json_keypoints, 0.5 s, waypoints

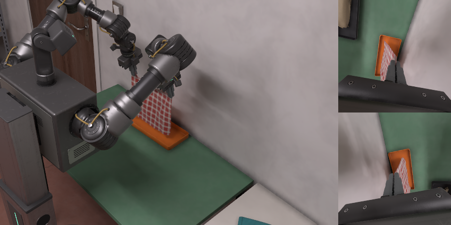R 576 -127 1081, 26 0 -97, -97 1 -26, 2. L 578 115 1081, 26 0 -97, 97 -1 26, 2. Base. Camera -596 -1141 2182, 60 52 -61, 68 -73 5
{"right": {"points": [545.9, -126.5, 1196.8, 587.0, -127.0, 1083.6, 565.9, -126.8, 1078.0]}, "left": {"points": [547.5, 114.8, 1197.4, 588.8, 114.9, 1084.2, 567.6, 115.1, 1078.6]}, "base": [0.0, 0.0, 0.000]}

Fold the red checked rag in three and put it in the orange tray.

{"right": {"points": [546.1, -127.2, 1185.1, 585.0, -127.5, 1071.1, 565.6, -127.4, 1066.2]}, "left": {"points": [548.6, 114.8, 1183.7, 587.6, 114.4, 1069.7, 567.9, 114.5, 1064.8]}, "base": [0.1, 0.0, 0.000]}
